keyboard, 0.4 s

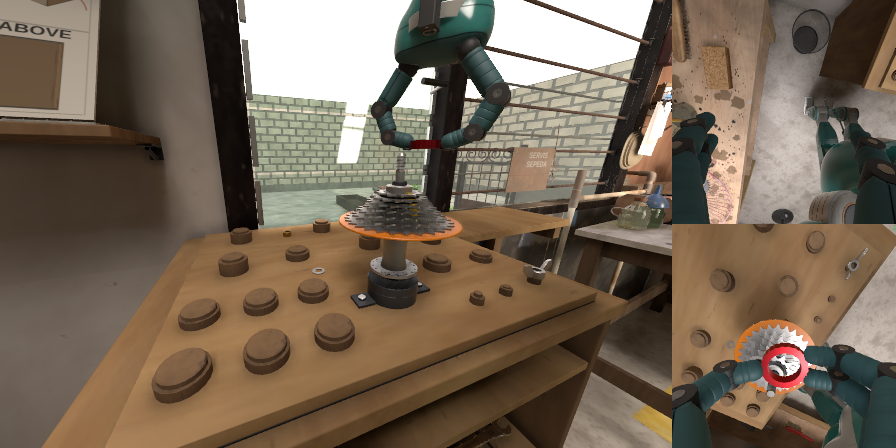R 105 -8 277, 1 100 2, 81 1 -58, 33, tips 0 -26 129, 12 25 130, -12 24 131. L -419 -182 -101, 0 100 0, 87 0 50, 126, tips 0 75 145, 12 -74 147, -12 -74 147. Base. Head -30 16. Camera 179, 0 27 96, 100 0 0

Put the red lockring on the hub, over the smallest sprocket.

R> a31 r14 s19 q19 x15
